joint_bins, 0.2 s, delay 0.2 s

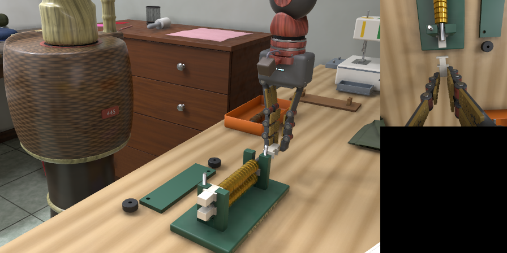R joints -1 42 22 68 0 47 -94, 741 15 75, 0 0 -100, -100 -9 0, 15. Torso joints 250. Camera 1055 -620 383, -61 70 -38, 75 66 1

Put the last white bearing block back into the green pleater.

137 128 126 126 128 132 120 17 128
